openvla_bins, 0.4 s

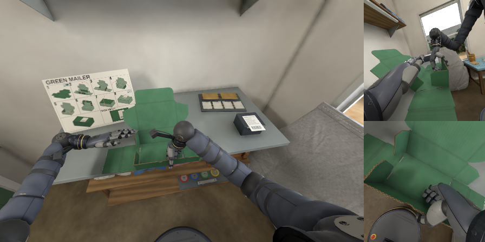R -55 190 601, -16 95 26, -15 -28 95, 45, tips 15 18 124, 22 83 124, 4 74 125, -13 74 121, -27 101 104. L -276 138 596, 66 62 42, -72 69 12, 30, tips 55 -104 74, 26 -144 97, 4 -153 102, -17 -145 98, -40 -123 85. Base. Camera 1428, 0 -71 -70

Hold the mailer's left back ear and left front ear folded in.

128 128 128 128 128 128 122 128 128 128 128 128 128 128 128 128 128 128 128 128 128 128 162 127 159 130 134 142 78 128 128 128 128 128 128 128 128 128 128 128 128 128 128 128 128 128 128
